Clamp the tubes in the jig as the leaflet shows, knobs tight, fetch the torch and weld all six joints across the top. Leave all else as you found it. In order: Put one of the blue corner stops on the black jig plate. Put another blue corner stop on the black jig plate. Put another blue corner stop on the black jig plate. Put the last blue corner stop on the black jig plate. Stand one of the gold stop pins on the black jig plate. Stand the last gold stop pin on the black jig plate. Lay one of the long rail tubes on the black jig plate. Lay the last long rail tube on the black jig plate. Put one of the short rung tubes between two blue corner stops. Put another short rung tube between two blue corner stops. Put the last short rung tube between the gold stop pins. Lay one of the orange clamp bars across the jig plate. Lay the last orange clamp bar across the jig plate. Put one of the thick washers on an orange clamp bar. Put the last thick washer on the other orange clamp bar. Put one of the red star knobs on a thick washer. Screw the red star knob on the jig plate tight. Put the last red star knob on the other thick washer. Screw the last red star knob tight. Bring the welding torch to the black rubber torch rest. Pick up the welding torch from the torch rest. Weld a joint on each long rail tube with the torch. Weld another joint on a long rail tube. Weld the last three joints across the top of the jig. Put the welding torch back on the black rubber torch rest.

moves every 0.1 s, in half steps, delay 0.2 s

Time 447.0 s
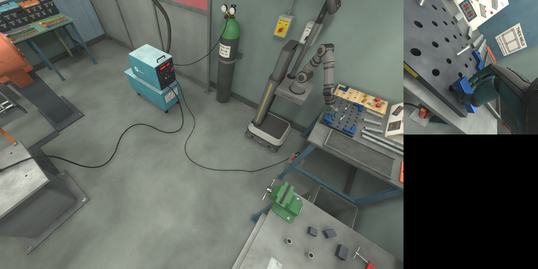C556 R756775482492598482574493433017t519521604i514552605m503549604e727681565

R500504500
R500506500499500502500t495531487i503479492
R500508500t494531487i499476490
R501510498
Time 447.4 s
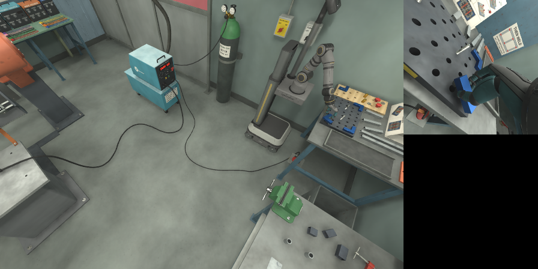C556 R756776482493598480574492433017t521522604i519554606m503550604e727681565

R501512498t496530487i503478491m501492497
R501516498
R501498498t495531487
hold
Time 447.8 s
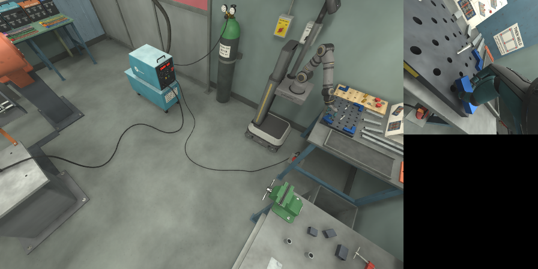C556 R756776482492598480574492433017t518522604i513553605m503550605e728681565

hold
Rt495531487i504478491
hold
hold
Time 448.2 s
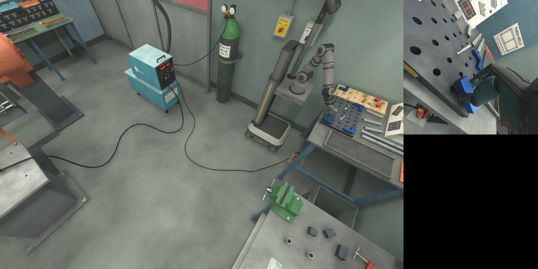C556 R756776482492598480574492433018t516522604i513553605m504551605e727681565

R500490500
R500480500
R500480500
hold
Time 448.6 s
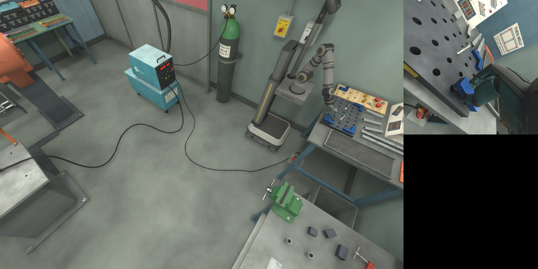C556 R756776482492598480574493433018t511522604i513553605m504552606e727681565

R501494498m500488495
hold
hold
hold
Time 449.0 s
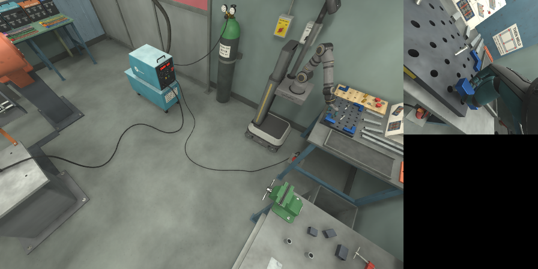C556 R756774482492598480574493433018t508522604i513553605m503553606e726681567

hold
hold
hold
Rt506531487
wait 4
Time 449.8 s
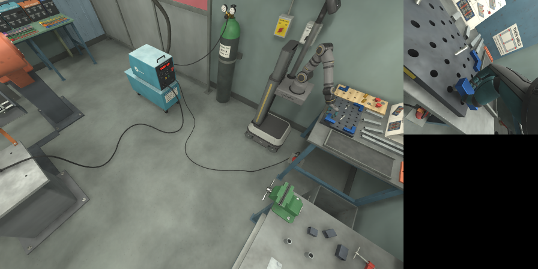C556 R756774482492598480574493433018t509522604i513553605m503553606e726681567

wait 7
R500500500497498501500
R503504504492492507500
R502508508486486513500
R504508509485484515500
R502508508486486513500
